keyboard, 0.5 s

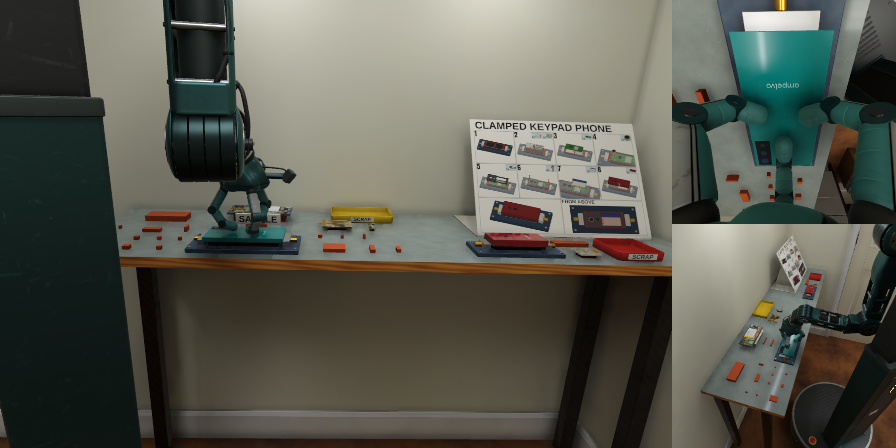R -180 265 845, 0 100 0, -49 0 -87, 35, tips 0 -27 135, 22 13 134, -22 13 134. Base. Camera 296, 1 28 96, 100 -3 0

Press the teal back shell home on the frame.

> a1 r68 w1 z43 thumb 0 -18 16 index 18 11 17 middle -18 11 17
